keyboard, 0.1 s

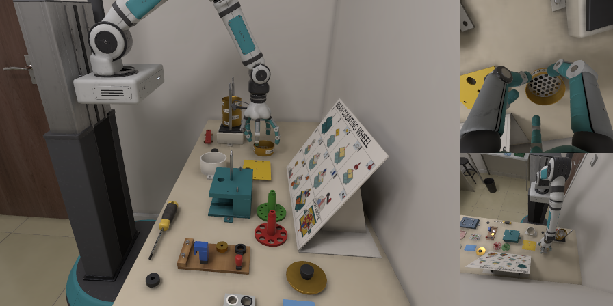R 102 457 1080, -1 100 0, 97 1 24, 111, tips 0 -27 146, 39 -13 146, 48 66 147, -48 66 146, -39 -12 147. Base. Camera 525, 0 44 90, 100 1 0

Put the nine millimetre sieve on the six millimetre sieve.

> f10 x1
